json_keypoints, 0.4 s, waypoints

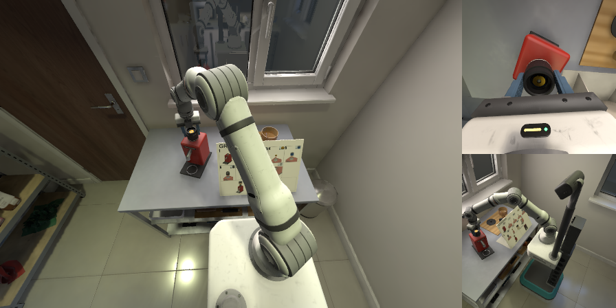R 601 320 1028, 0 0 -100, 18 -98 0, 59. Base. Camera -1 146 1600, 62 -3 -78, -5 -100 0
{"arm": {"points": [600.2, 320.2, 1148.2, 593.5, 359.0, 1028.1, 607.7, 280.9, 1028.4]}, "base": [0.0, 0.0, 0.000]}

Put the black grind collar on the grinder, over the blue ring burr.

{"arm": {"points": [600.8, 319.5, 1147.0, 624.6, 346.3, 1026.9, 576.9, 291.7, 1027.1]}}
